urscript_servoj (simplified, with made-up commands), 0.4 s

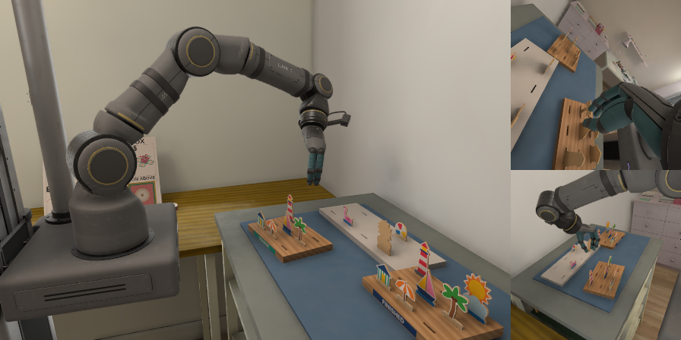R joints -22 40 -4 74 -26 97 131, 482 49 141, -10 -4 -99, -35 -93 7, 14, tips 13 26 105, 17 52 106, 3 53 106. Torso joints 534. Base. Camera 198 -697 396, 19 94 -28, 98 -21 -4
servoj([-0.3791, 0.6907, -0.0759, 1.2851, -0.4527, 1.6881, 2.2798])
rq_move(211)
set_thumb([0.013, 0.026, 0.105])
set_index([0.017, 0.052, 0.106])
set_middle([0.003, 0.053, 0.106])
set_torso([0.534])
set_base([0.000, 0.000, 0.0000])

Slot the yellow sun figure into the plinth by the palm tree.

servoj([-0.3350, 0.4346, -0.0808, 1.6745, -0.7635, 1.1497, 1.9290])
rq_move(210)
set_middle([0.003, 0.052, 0.106])
